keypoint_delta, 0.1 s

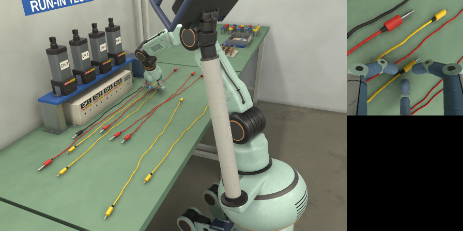R -100 617 1446, 17 90 40, 98 -21 6, 28, tips 0 -22 133, 19 11 133, -19 11 133. Base. Camera 631, -1 48 88, 100 3 0

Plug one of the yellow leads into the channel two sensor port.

R500511501505499500496501499t500503500i498499500m502499500
